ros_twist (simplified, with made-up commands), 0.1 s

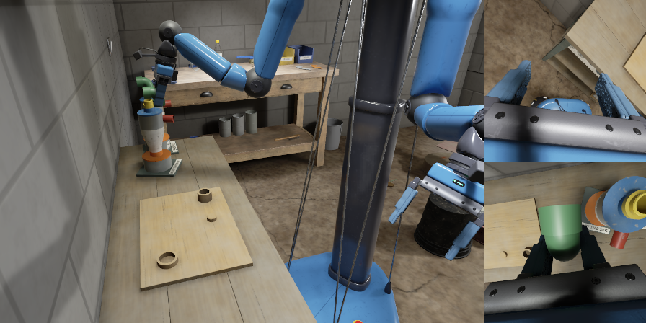R 384 -550 314, 28 -14 -95, -47 -88 -1, 40. L 423 324 229, 52 -22 -83, -2 -97 25, 94. Base. Camera 980 416 615, -65 -62 -44, -68 73 -3

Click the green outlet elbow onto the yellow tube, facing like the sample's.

right_twist: {linear: {x: -0.047, y: -0.178, z: 0.072}, angular: {x: 0.03, y: -0.02, z: -0.60}}
right_gripper: {position: 0.029}
left_twist: {linear: {x: 0.000, y: 0.000, z: 0.000}, angular: {x: 0.00, y: 0.00, z: 0.00}}
left_gripper: {position: 0.094}
cmd_vel: {linear: {x: 0.000, y: 0.000}, angular: {z: 0.00}}
